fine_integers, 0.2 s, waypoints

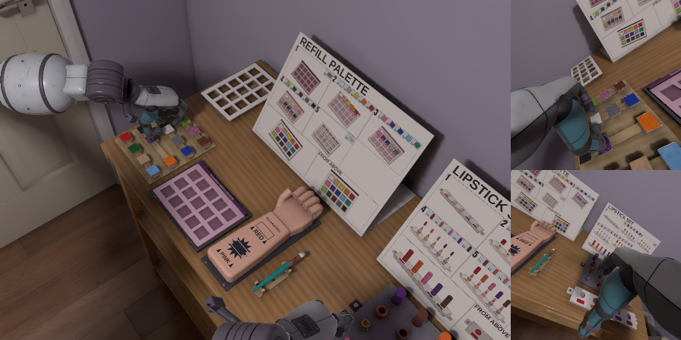R 626 -299 181, 0 0 -100, 100 0 0, 119, tips 21 -14 152, 30 130 154, 6 130 155. L 709 401 26, -1 0 -100, -100 -9 1, 17, tips 24 -32 133, 26 -84 135, 8 -54 93. Camera 402 -493 1083, 33 49 -81, 83 -55 0
62594,-29860,18140,22211,22213,3,11900,2125,-1353,15192,2996,12954,15362,572,13023,15453,70936,40108,2574,23102,-21201,-52,1669,2421,-3200,13330,2570,-8400,13507,820,-5417,9329

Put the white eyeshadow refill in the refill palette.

62607,-29858,18154,22209,22209,2,11900,2125,-1353,15192,2996,12954,15362,572,13023,15453,70947,40118,1824,23060,-21358,7,1706,2423,-3177,13338,2558,-8487,13513,816,-5420,9343
